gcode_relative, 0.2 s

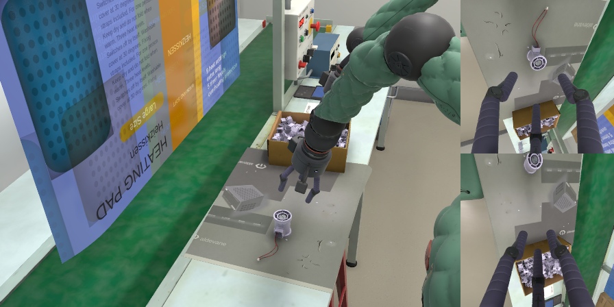R 485 -298 256, 31 14 -94, 80 49 34, 36. L 503 -93 185, 31 -17 -94, 83 52 18, 70. Camera 259 896 937, 33 -78 -54, -93 -36 -5

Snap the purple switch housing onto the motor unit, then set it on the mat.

M2
